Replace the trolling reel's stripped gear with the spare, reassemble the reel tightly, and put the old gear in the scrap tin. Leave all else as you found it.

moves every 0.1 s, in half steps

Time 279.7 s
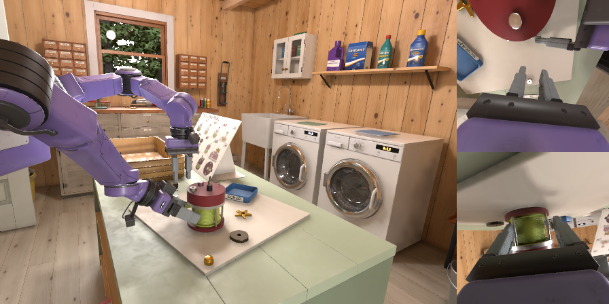C513 R475588419571556543448500586080e427503332 L464570442500600499407500463029e405497500

L471528563502352499500
L472528565502352499500
L472530565501352502500
L473538562501356502500
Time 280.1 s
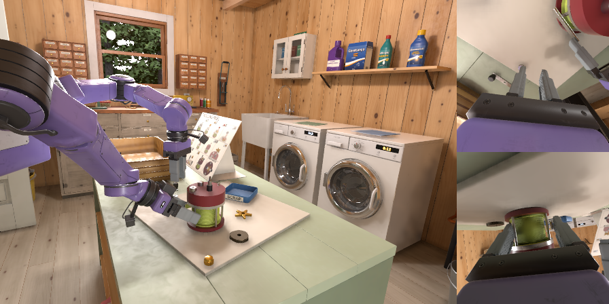C513 R475588419571556543448500586080e427503332 L460575452500600500464500407029e396503506

L473550558501364502500
L480566544502396499500
L487574530502432499500
L493558514
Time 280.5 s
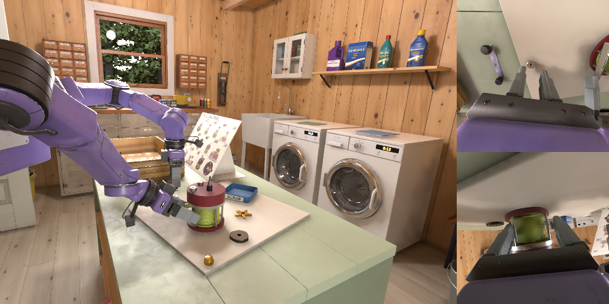C513 R475588419571556543448500586080e427503332 L456583461500600500533500405029e390508508

L496532506500486500500
hold
hold
hold
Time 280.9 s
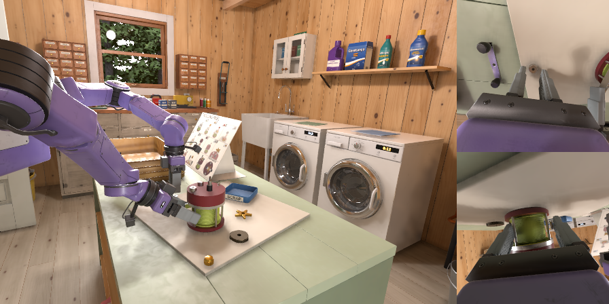C513 R475588419571556543448500586080e427503332 L455589462500600500542500409029e390509508

hold
L500518500
L502534499
L500542500
L502536499
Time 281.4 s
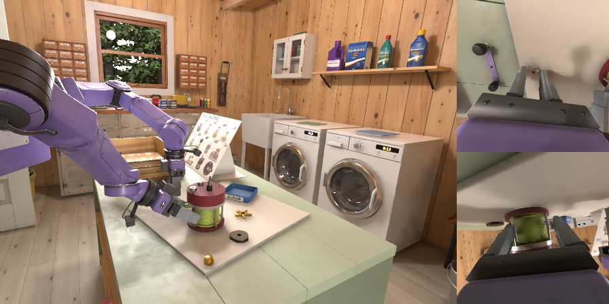C513 R475588419571556543448500586080e427503332 L455593462500600500542500409029e391509508

L499524498
hold
hold
hold
